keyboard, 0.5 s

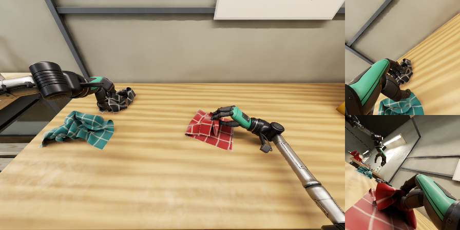R 189 400 396, -79 51 35, -46 -86 22, 0, tips 16 41 123, 21 56 126, 4 55 125, -13 50 122, -27 51 109. L -243 295 396, 0 97 25, 0 25 -97, 50, tips 15 -14 124, 21 -79 125, 4 -79 125, -12 -79 121, -28 -82 110. Base. Head 0 35. Camera 1282, 0 69 73, 100 0 0

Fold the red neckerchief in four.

R> d3 f3 s2 z15 thumb -2 -25 8 index 1 17 5 middle 0 11 2 ring 0 11 0 little 0 11 0
